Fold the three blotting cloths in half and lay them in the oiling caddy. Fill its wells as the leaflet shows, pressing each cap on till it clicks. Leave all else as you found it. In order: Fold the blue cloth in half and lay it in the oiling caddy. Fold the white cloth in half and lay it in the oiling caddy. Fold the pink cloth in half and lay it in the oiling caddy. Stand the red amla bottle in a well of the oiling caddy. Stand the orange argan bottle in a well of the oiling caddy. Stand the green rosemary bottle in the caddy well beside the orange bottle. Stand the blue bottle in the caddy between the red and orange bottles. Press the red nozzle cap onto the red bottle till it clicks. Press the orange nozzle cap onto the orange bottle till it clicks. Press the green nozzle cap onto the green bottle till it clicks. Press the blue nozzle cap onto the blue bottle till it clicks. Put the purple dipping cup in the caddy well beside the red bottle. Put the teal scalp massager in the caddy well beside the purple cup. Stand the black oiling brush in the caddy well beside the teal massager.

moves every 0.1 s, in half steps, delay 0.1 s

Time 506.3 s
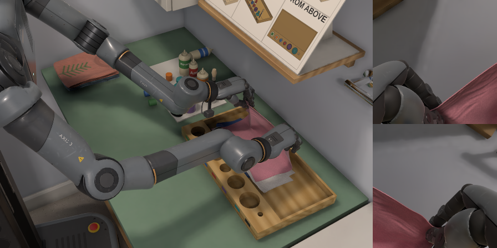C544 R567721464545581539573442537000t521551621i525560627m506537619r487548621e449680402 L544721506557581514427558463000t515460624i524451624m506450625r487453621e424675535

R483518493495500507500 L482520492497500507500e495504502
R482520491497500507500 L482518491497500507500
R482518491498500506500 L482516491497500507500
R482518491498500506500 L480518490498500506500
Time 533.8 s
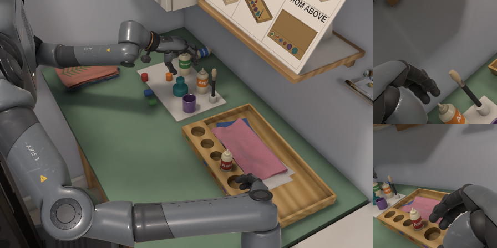C544 R524704409450564559571491570050t516514624i527580624m506580625r484580621e445661366 L494710545532594512412534467058t517490624i527416625m506416625r487460566e370692541

L507500505
L515502511498500504500
L522504515500500506500
L529504519498500506500
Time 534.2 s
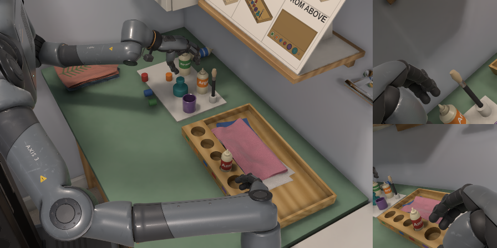C544 R523703409451564559571491570050t516514624i527580624m506580625r484580621e445661366 L496711547530595511411532467058t517490624i527416625m506416625r487460566e372692541

L534508523496500509500
L535510525495500511500
L532512522495500511500
L527514518495500513500
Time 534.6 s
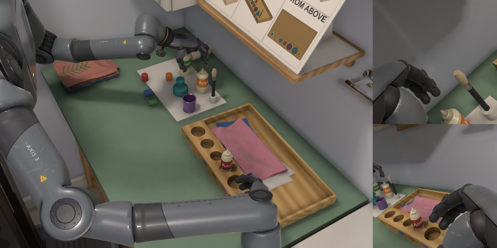C544 R523704409451564559571491570050t516514624i527580624m506580625r484580621e445661366 L502712551524597509410526466058t517490624i527416625m506416625r487460566e381691544

L522516515494500515500
L518520514492500518500
L515524511494500519500
L512528507495500517500
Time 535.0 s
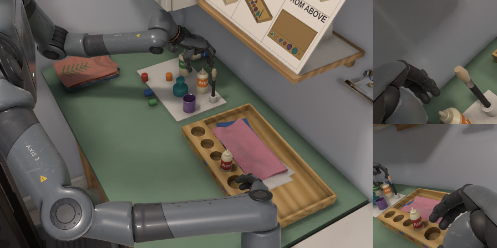C544 R523704409451564559571491570050t516514624i527580624m506580625r484580621e445661366 L507717554512599504407513465058t517490624i527416625m506416625r487460566e390688547

L508536506495500513500
L505542504496500509500
L504538502498500506500
L502532501
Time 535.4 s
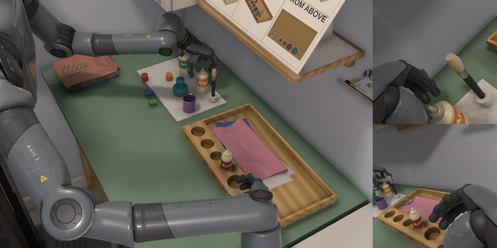C544 R524704409450564559571491570050t516514624i527580624m506580625r484580621e445661366 L509725555501600501406502465058t517490624i527416625m506416625r487460566e396687547

L500524500499500502500
L497518501
hold
hold
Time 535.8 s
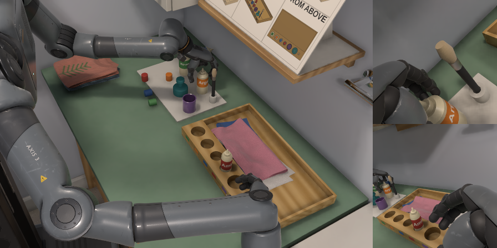C544 R524704409450564559571491570050t516514624i527580624m506580625r484580621e445661366 L509731555499600500406499465058t517490624i527416625m506416625r487460566e397687546

hold
L500500500t500495500i500504500m500505500
hold
Lt500495500i500504500m500505500
Lt500496500i500505500m500505500
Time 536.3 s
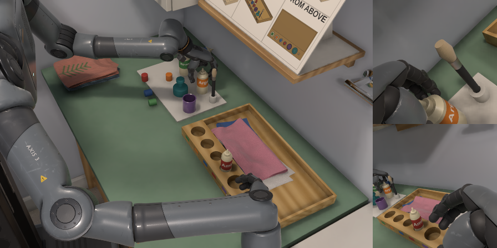C544 R524704409450564559571491570050t516514624i527580624m506580625r484580621e445661366 L509731555500600500406500465050t517487624i527419625m506420625r487460566e397687546

Lt500496500i500505500m500505500
Lt500496500i499506500m500505500
Lt500496500i499506500m500505500
Lt500496500i499506500m500505500
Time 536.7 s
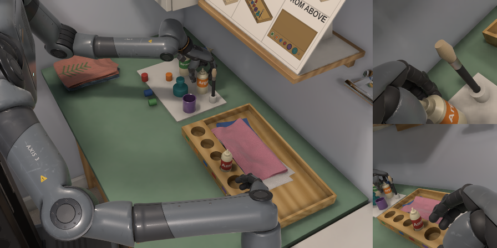C544 R524704409450564559571491570050t516514624i527580624m506580625r484580621e445661366 L509731555500600500406500465040t517482624i526425625m506426625r487460566e397687546

Lt500496500i499506500m500505500
Lt499500500i500501500m500505500
Li500502500m500501500
Lt500493499i500505499m500502499
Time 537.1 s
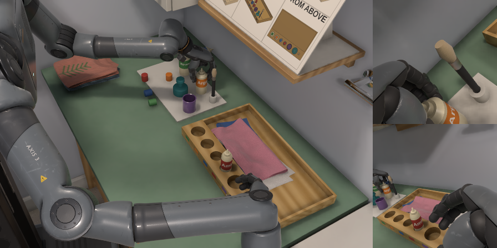C544 R523704409450564559571491570050t516514624i527580624m506580625r484580621e445661366 L509731555500600500406500465035t517482624i526429625m506431625r487460566e397687546

Lt501486498i499507498m500504498r500500497
hold
Li499507498m500505498r500500497
Lt502487498i499508499r500500497
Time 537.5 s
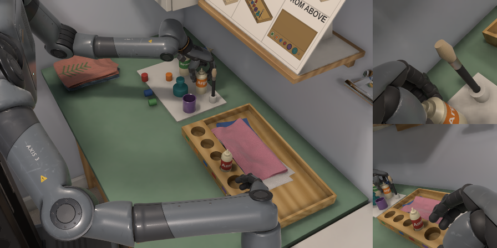C544 R524704409450564559571491570050t516514624i527580624m506580625r484580621e445661366 L509731555500600500406500465033t516480624i526430625m506431624r487460564e397687546

Lm500506499r500500497
hold
Lt502486497i499508498r500500497
L500494500m500506498
